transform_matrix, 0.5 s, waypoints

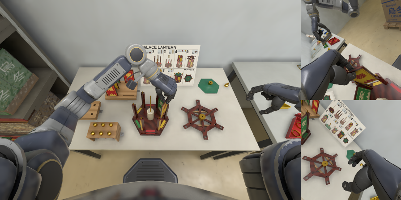R 348 -431 333, 0 1 -100, 97 26 1, 52, tips 15 13 124, 24 80 125, 7 80 125, -10 41 66, -21 39 59. L 383 -69 303, -3 -9 -99, 38 92 -10, 0, tips 16 -39 124, 17 -54 126, 6 -45 64, -10 -43 57, -21 -41 52. Base. Head 0 57. Camera 103 -2 749, 54 0 -84, 0 -100 0
right matrix: -0.258 0.966 0.003 0.348 0.966 0.258 0.010 -0.431 0.009 0.006 -1.000 0.333; gripper: 0.052; thumb: 0.015 0.013 0.124; index: 0.024 0.080 0.125; middle: 0.007 0.080 0.125; ring: -0.010 0.041 0.066; little: -0.021 0.039 0.059
left matrix: -0.925 0.379 -0.034 0.383 0.380 0.920 -0.094 -0.069 -0.004 -0.100 -0.995 0.303; gripper: 0.000; thumb: 0.016 -0.039 0.124; index: 0.017 -0.054 0.126; middle: 0.006 -0.045 0.064; ring: -0.010 -0.043 0.057; little: -0.021 -0.041 0.052
base: 0.000 0.000 0.000
head: 0.001 1.001

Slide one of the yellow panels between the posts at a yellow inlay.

right matrix: -0.258 0.966 0.003 0.348 0.966 0.258 0.010 -0.431 0.008 0.006 -1.000 0.333; little: -0.022 0.039 0.059
left matrix: -0.922 0.387 -0.036 0.384 0.388 0.916 -0.101 -0.068 -0.006 -0.107 -0.994 0.221; thumb: 0.018 -0.048 0.122; index: 0.018 -0.044 0.123; middle: 0.006 -0.045 0.065
head: 0.003 0.998
